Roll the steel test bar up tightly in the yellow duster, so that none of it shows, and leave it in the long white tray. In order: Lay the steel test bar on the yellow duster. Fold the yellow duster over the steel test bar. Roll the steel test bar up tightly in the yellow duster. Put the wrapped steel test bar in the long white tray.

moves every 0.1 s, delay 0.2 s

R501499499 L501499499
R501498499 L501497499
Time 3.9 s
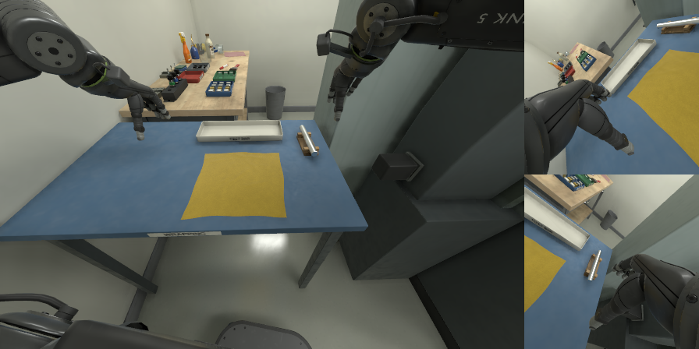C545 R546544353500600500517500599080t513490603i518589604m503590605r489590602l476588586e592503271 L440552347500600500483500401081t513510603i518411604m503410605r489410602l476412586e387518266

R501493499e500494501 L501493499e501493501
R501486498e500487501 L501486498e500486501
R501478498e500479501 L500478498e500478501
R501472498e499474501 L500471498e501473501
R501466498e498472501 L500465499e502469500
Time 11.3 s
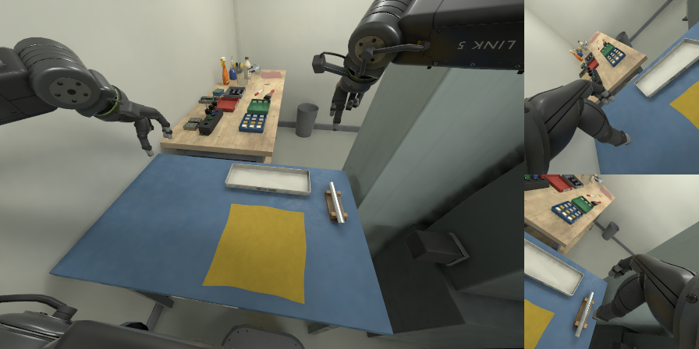C545 R550553354499600498532502595060t513502605i520573606m505576605r492534556l482533550e592504273 L439566344500600500483500401059t513497604i520427606m505424605r492467556l482467550e384524266

R518546501498523501500t500504500i500497500m500495500 L499570483t500495500i500505500m500505500e487577499
R519547500498523501500t500502500i500498500m500498500 L500570482t500496500m500504500e492597494
R519546501499523501500t501512498i500492499m500492498r500500498l500500499 L499570482t500496500e498591487
R519547501499523501500t500501500i500499500m500499500r500500499l501500500 L498570482t499500500m500501500e502570480
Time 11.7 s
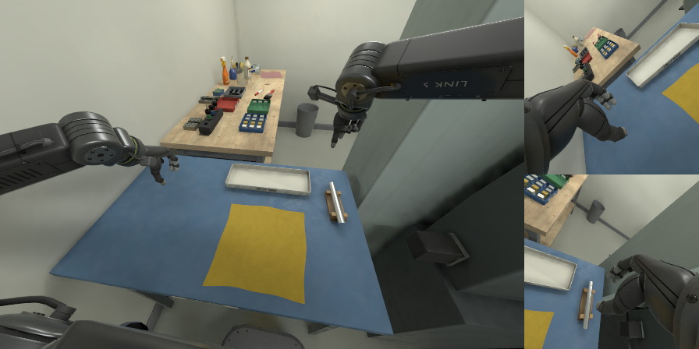C545 R555569354497600496555505583042t513512605i520566606m505567605r492534556l482533550e590507277 L438589339500600500483500401041t513488605i520435606m505435605r492467556l482467550e378544265

R519546501499523501500i500502500 L497570482t500494499i500504499m500504499r500500499l500500499e504551476
R519546500499523501500r500500501l500500501 L497569482t500498500i501500500m500501500e505540476
R518546501499522501500 L498569482i500499500
R518546501499522501500 L498566483m500498500
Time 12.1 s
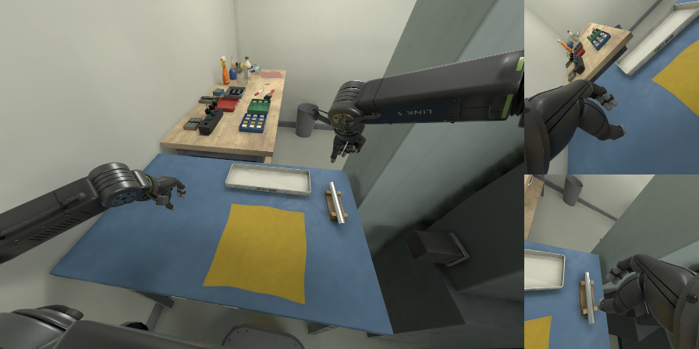C545 R561584355495600496575507566038t513514605i520564605m505565605r492534555l482533550e588511282 L437612334501600500483500401033t513484604i520439605m505438605r492467555l482467550e378570260

R518545501499522501500 L499547487m500499500l500500501
R518545500499522502500 L500525492
R518544500499522502500
R517543500500521502500
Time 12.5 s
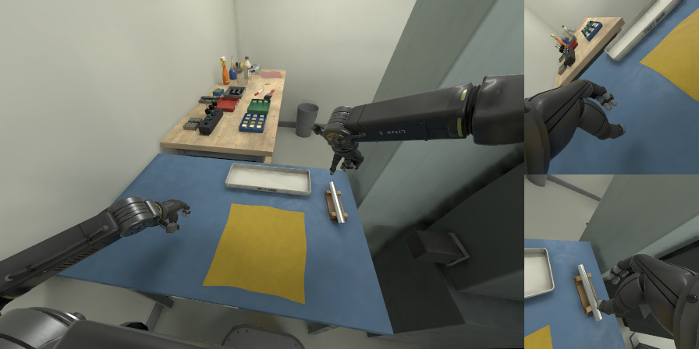C545 R567599356492600496589509545040t513513605i520566605m505566605r492534556l482533550e586519288 L436632330500600500483500401034t513484605i520437605m505437605r492467555l482467550e380581252

R517542501500520501500
R516541501500520501500 L500499499
R516540501500520502500
R516540500500520502500
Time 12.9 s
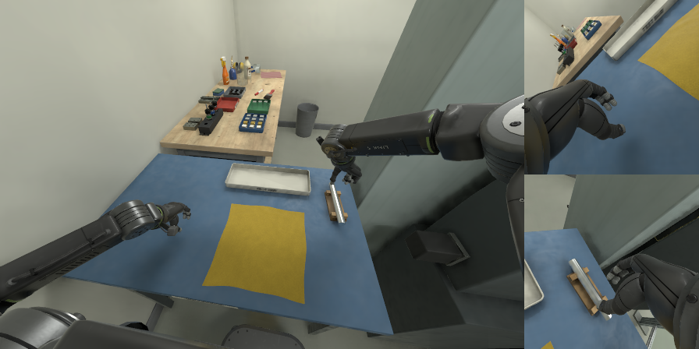C545 R572614356489599497597511522040t513513605i520566605m505566605r492534556l482533550e585529293 L436633329500600500483500401034t513484605i520437605m505437605r492467555l482467550e381583251

R516539500501519502500
R515537500501518501500
R511527499501513501500
hold
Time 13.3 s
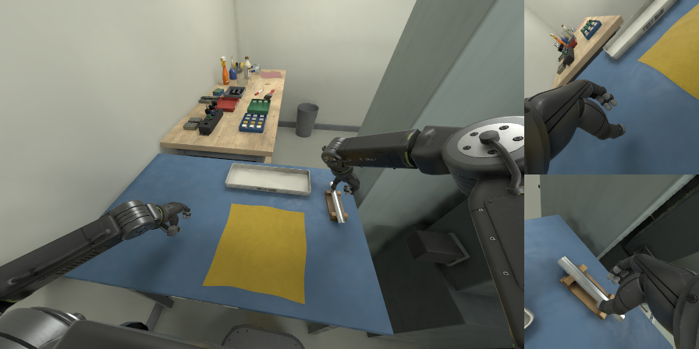C545 R577627357487599500599513500040t513513605i520566605m505566605r492534556l482533550e584539297 L436633329500600500483500401034t513484605i520437605m505437605r492467555l482467550e381583251

hold
R501501498500501500500
hold
hold
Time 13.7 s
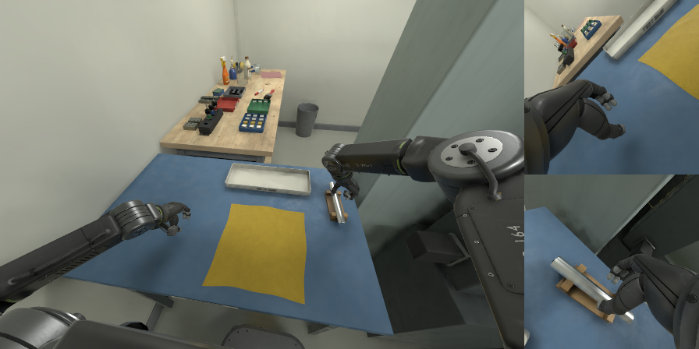C545 R579632357486599501599514491040t513513605i520566605m505566605r492534556l482533550e584545298 L436633329500600500483500401034t513484605i520437605m505437605r492467555l482467550e381582251

R501499499
hold
hold
R502498498 L501498498
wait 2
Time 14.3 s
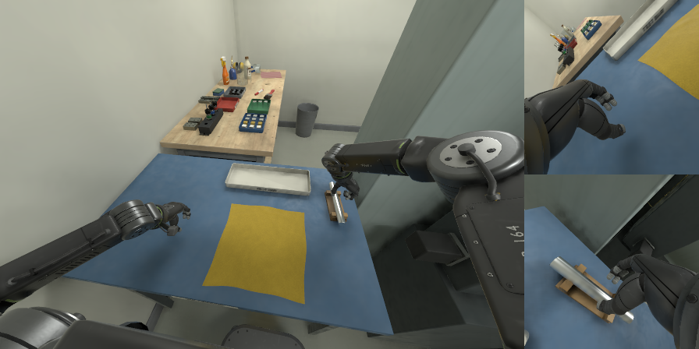C545 R579632357486599501599514491040t513513605i520566605m505566605r492534556l482533550e584545298 L436633329500600500483500401034t513484605i520437605m505437605r492467555l482467550e381582251

hold
hold
R499514500
R497527500
R497534500500501500500
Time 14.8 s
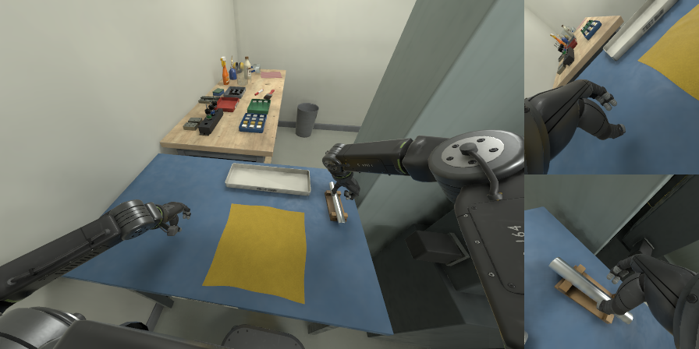C545 R579632357486599501599514491040t513513605i520566605m505566605r492534556l482533550e584545298 L436633329500600500483500401034t513484605i520437605m505437605r492467555l482467550e381582251

R499530500t500504500i500497500m500497500e494528503 Le500500501
R500522499t500506500i500495500m500495500
R501515498t500506500i500495500m500495500
Rt500505500i500495500m500495500
